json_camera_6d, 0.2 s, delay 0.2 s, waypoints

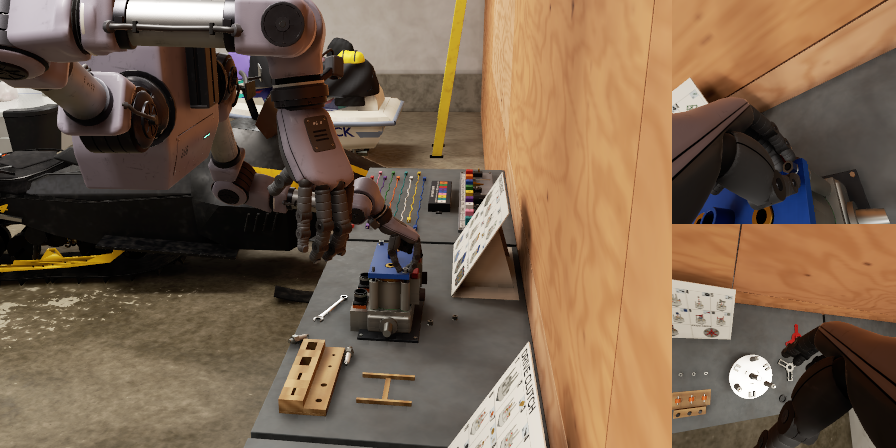R -38 -8 929, -33 75 57, 63 63 -46, 96, tips 15 -12 123, 26 105 124, 5 106 125, -16 106 122, -40 102 103. L 176 111 1962, 2 94 33, -99 6 -14, 11, tips 16 -33 123, 22 -61 126, 5 -59 125, -12 -42 57, -28 -40 51. Base. Camera 1753, -2 -94 -33
{"right": {"position": [-0.038, -0.008, 0.929], "rotation": [0.704, -0.206, 0.680, 0.627, 0.631, -0.457], "gripper": 0.096, "thumb": [0.015, -0.012, 0.123], "index": [0.026, 0.105, 0.124], "middle": [0.005, 0.106, 0.125], "ring": [-0.016, 0.106, 0.122], "little": [-0.040, 0.102, 0.103]}, "left": {"position": [0.176, 0.111, 1.962], "rotation": [0.150, 0.323, -0.934, -0.989, 0.065, -0.136], "gripper": 0.011, "thumb": [0.016, -0.033, 0.123], "index": [0.022, -0.061, 0.126], "middle": [0.005, -0.059, 0.125], "ring": [-0.012, -0.042, 0.057], "little": [-0.028, -0.040, 0.051]}, "base": [0.000, 0.000, 0.000]}

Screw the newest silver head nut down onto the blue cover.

{"right": {"position": [-0.038, -0.008, 0.929], "rotation": [0.705, -0.210, 0.678, 0.625, 0.637, -0.452], "gripper": 0.096, "thumb": [0.015, -0.012, 0.123], "index": [0.026, 0.105, 0.124], "middle": [0.005, 0.106, 0.125], "ring": [-0.016, 0.106, 0.122], "little": [-0.040, 0.102, 0.103]}, "left": {"position": [0.176, 0.111, 1.961], "rotation": [0.603, 0.252, -0.757, -0.797, 0.223, -0.561], "gripper": 0.011, "thumb": [0.016, -0.034, 0.123], "index": [0.022, -0.060, 0.125], "middle": [0.005, -0.058, 0.125], "ring": [-0.012, -0.042, 0.056], "little": [-0.027, -0.040, 0.051]}, "base": [0.000, 0.000, 0.000]}
